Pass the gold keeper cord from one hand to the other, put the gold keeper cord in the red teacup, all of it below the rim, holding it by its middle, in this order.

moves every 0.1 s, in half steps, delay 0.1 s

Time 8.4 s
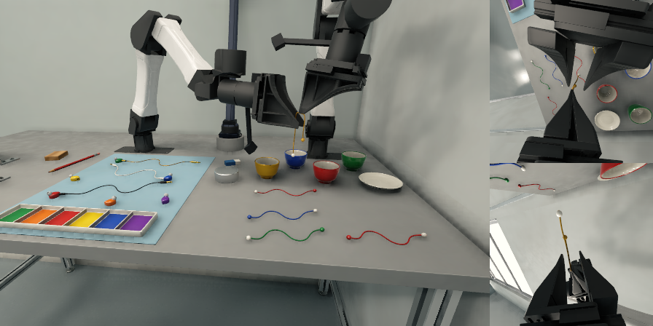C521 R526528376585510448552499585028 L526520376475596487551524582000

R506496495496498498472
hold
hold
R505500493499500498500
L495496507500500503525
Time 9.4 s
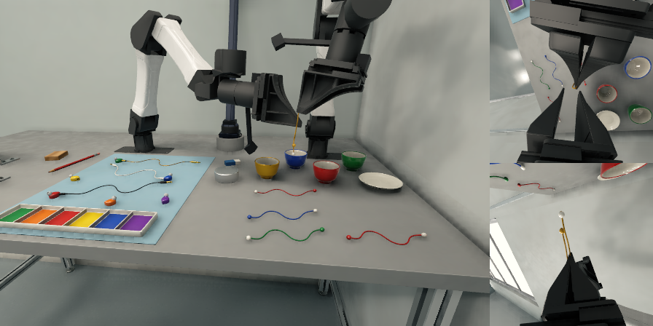C521 R526528376585510448552500585000 L526520376475596487551524583036

R520502509529504510500 L533486433487500503512
R534504524536508513500 L534488399483500504500
R548502538536508513500 L521494391485500504500
R556508545537506514500 L508498401485500504500
R553516544538506516500 L504498425490500503500
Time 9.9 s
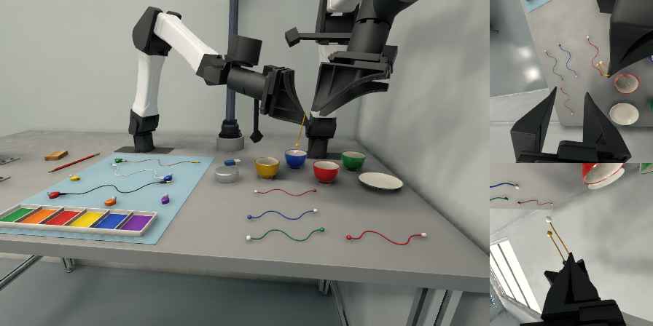C521 R533527381581529450556485581000 L532519358474594478550533580050

R551524544539508517500 L502498458494502502500
R549528543539508517500
R548528541539508517500
R540526537538508519500
R531524529538508519500
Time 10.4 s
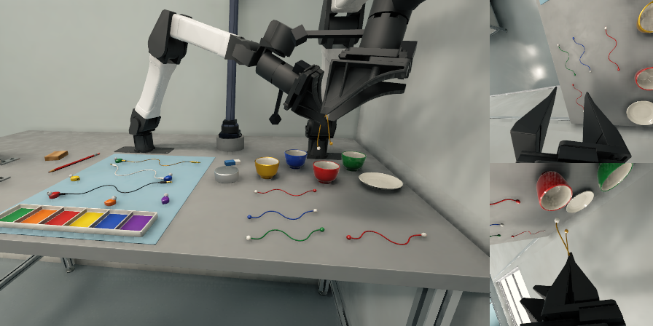C521 R544530390574552458562469572000 L532518352473593475550536579050

R519520521534508517500
R510518515523504510500
hold
hold
hold
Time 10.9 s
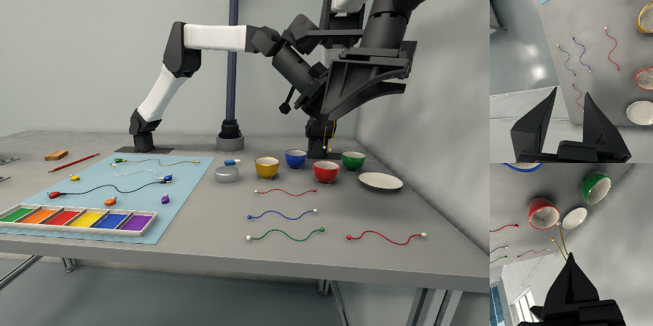C521 R547532394567566467568461562000 L532518352473593475550536579050

hold
hold
hold
hold
hold
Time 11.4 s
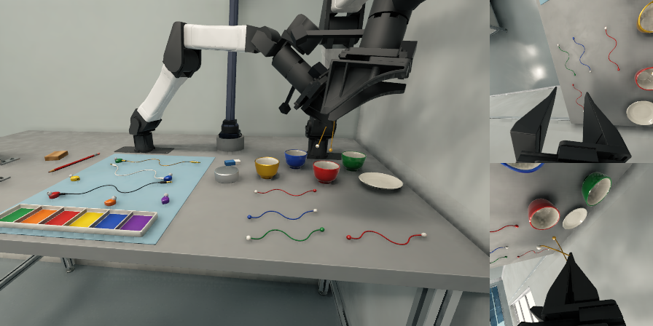C521 R547532394567566467568461562000 L532518352473593474550536579050

hold
hold
hold
hold
hold
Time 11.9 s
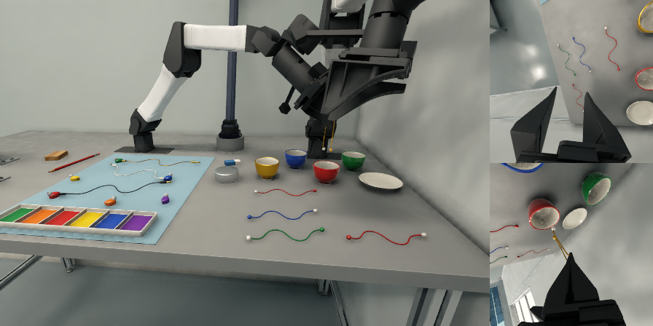C521 R547532394567566467568461562000 L532518352473593474550536579050

hold
hold
hold
hold
hold
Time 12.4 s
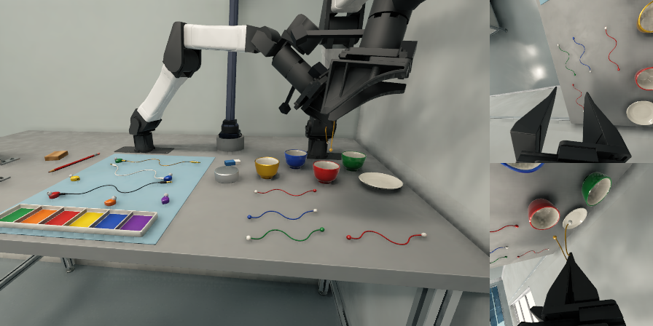C521 R547532394567566467568461562000 L532518352473593474550536579050

hold
hold
hold
hold
hold
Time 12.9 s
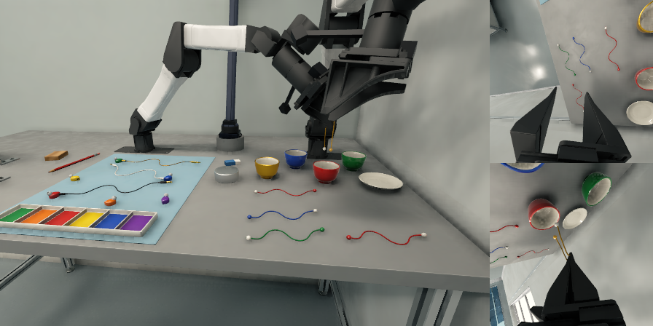C521 R547532394567566467568461562000 L532518352473593474550536579050

hold
hold
hold
hold
hold
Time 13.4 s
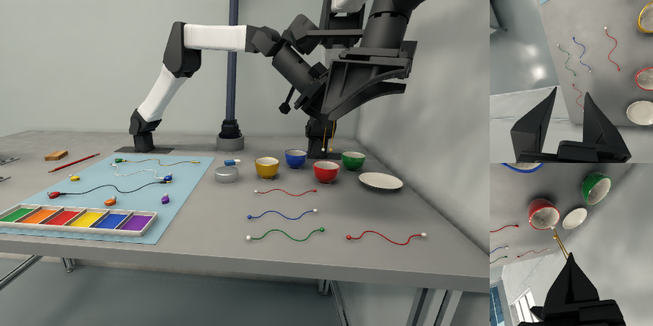C521 R547532394567566467568461562000 L532518352473593474550536579050

hold
hold
hold
hold
hold
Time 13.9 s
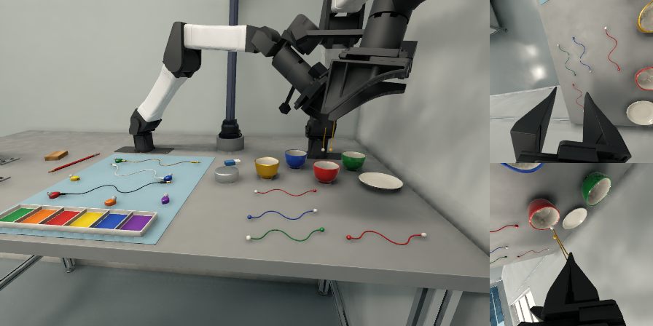C521 R547532394567566467568461562000 L532518352473593474550536579050

hold
hold
hold
hold
hold
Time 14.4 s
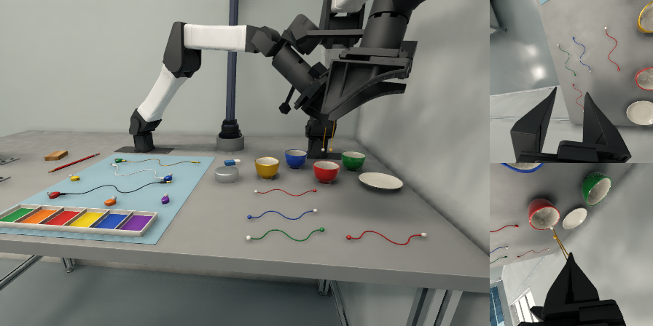C521 R547532394567566467568461562000 L532518352473593474550536579050

R500536500512510503500
R498560497522518503500
R497580500529524505500
R495590497532526505500
R495594494532528505500
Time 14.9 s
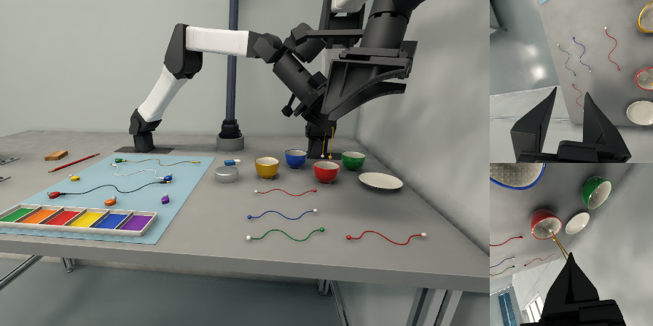C521 R548540394563570468575454548000 L532518352473593474550536579050

R495594491531528506500
R504590486529526505500
R510580484525522503500
R516558482521518501500
R515538483517514502500
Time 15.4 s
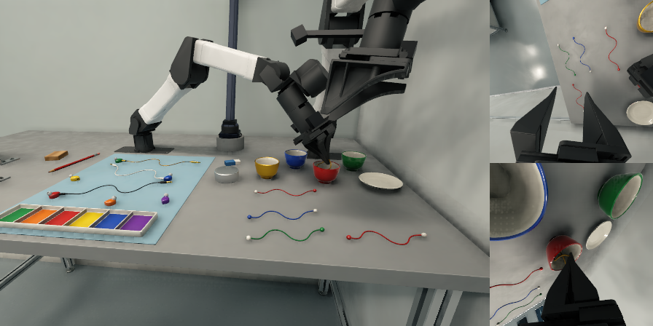C521 R548557392555578472583449522000 L532518352473593474550536579050

R510522490511510501500
R502514496
hold
hold
hold
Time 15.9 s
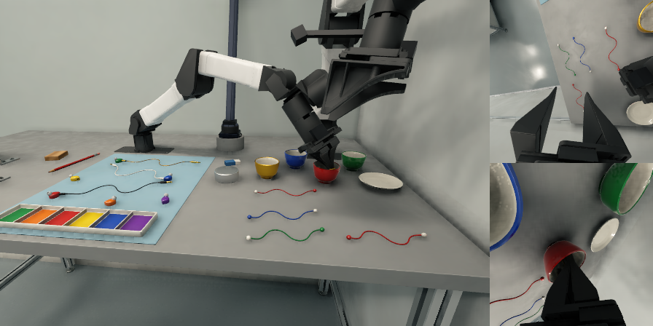C521 R551560390554580473584448514000 L532518352473593474550536579050

R497516500504500502514
hold
hold
hold
R494512499
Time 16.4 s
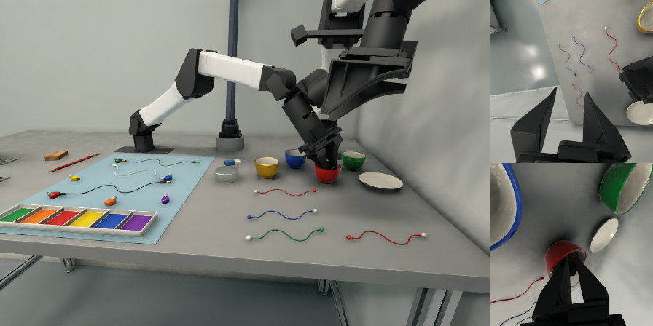C521 R551560390554580474584448514014 L532518352473593474550536579050

R488492497
R479466499501500502500
R461432503490490500500
R449398510478480497500
R447378520469474494500
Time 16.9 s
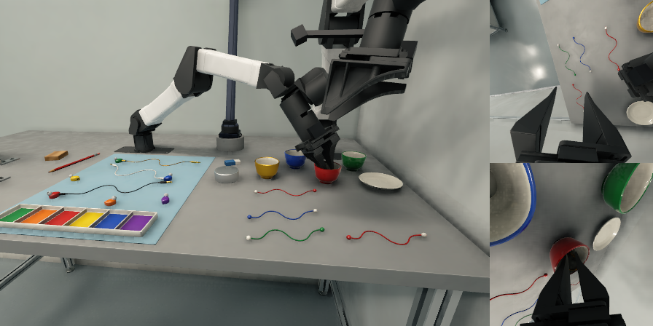C521 R547557390553581474585450516014 L532518352473593474550536579050

R452376526466472489531
R453398527465472492500
R461426531468474495500
R476458527479482499500
hold
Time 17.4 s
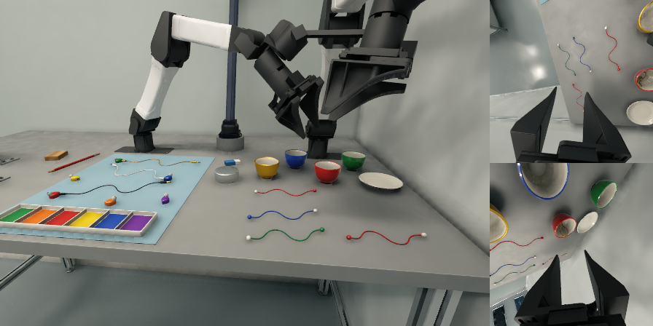C521 R535533397563570468575455549045 L532518351473593474550536579050

R497492505494498499500
hold
hold
R500482500
hold
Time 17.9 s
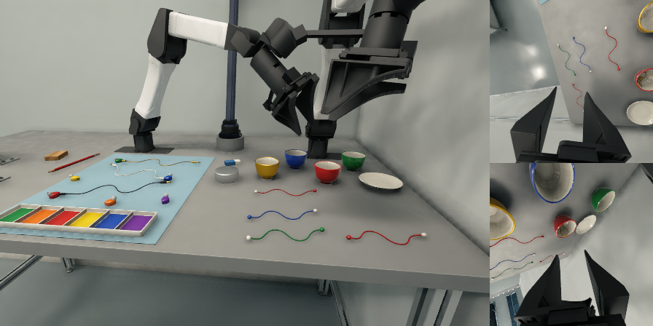C521 R534534398563571468575456550045 L532518351473593474550536579050

hold
hold
hold
hold
hold
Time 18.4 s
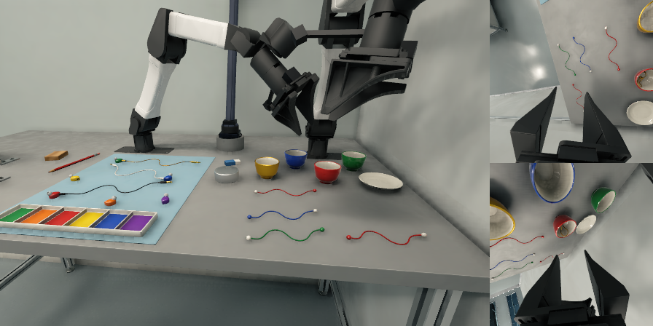C521 R534534398563571468575456550045 L532518351473593474550536579050

hold
hold
hold
hold
hold
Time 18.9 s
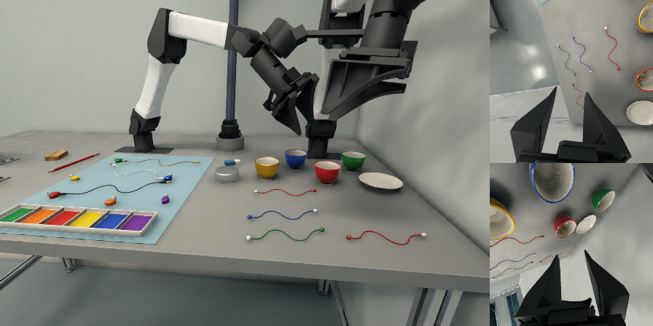C521 R534534398563571468575456550045 L532518351473593474550536579050

hold
hold
hold
hold
hold
